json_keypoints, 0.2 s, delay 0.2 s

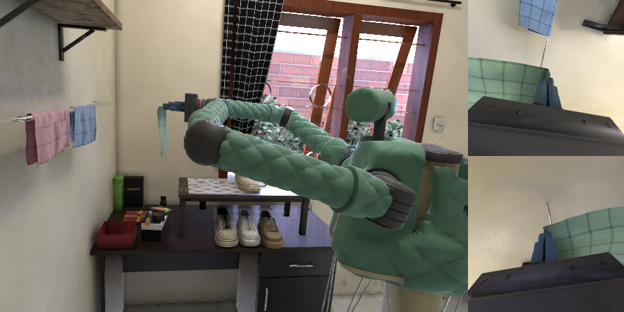R 902 -219 1391, 97 26 1, 1 0 -100, 2. L 853 -33 1390, 97 25 0, 0 0 100, 2. Base. Camera 381 1199 1457, 15 -97 -19, -98 -17 6
{"right": {"points": [786.2, -249.8, 1389.7, 902.1, -219.0, 1401.5, 902.2, -219.0, 1379.8]}, "left": {"points": [737.3, -63.3, 1390.3, 853.4, -33.0, 1401.1, 853.4, -32.9, 1379.4]}, "base": [0.0, 0.0, 0.000]}

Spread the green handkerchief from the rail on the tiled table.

{"right": {"points": [786.1, -251.6, 1389.6, 902.0, -220.8, 1400.4, 902.1, -220.7, 1380.4]}, "left": {"points": [737.1, -64.9, 1390.6, 853.2, -34.3, 1400.4, 853.1, -34.3, 1380.4]}, "base": [10.2, 8.6, -0.183]}
